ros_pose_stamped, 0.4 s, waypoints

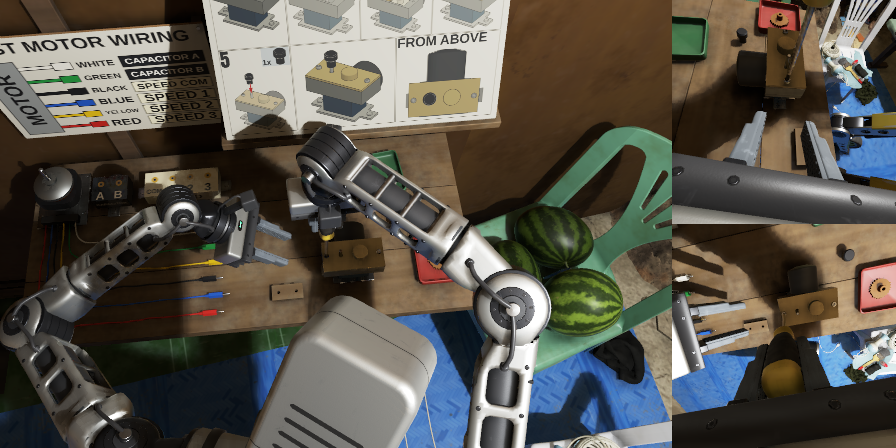R 453 49 1012, 1 2 -100, 34 -94 -1, 29. L 441 131 888, 10 -73 -68, -99 -13 0, 40. Base. Camera 77 -43 1860, 40 8 -91, 20 -98 0
right_pose: {position: {x: 0.4535, y: 0.0491, z: 1.0117}, orientation: {x: -0.985, y: -0.172, z: -0.007, w: 0.007}}
right_gripper: {position: 0.0289}
left_pose: {position: {x: 0.4410, y: 0.1313, z: 0.8880}, orientation: {x: 0.688, y: -0.606, z: 0.301, w: 0.263}}
left_gripper: {position: 0.0399}
base: {forward: 0.0000, left: 0.0000, turn_left: 0.000}

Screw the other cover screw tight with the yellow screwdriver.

right_pose: {position: {x: 0.4528, y: 0.0509, z: 1.0087}, orientation: {x: -0.966, y: 0.258, z: -0.009, w: 0.000}}
right_gripper: {position: 0.0188}
left_pose: {position: {x: 0.4416, y: 0.1315, z: 0.8877}, orientation: {x: 0.690, y: -0.605, z: 0.299, w: 0.263}}
base: {forward: -0.0004, left: -0.0001, turn_left: 0.000}
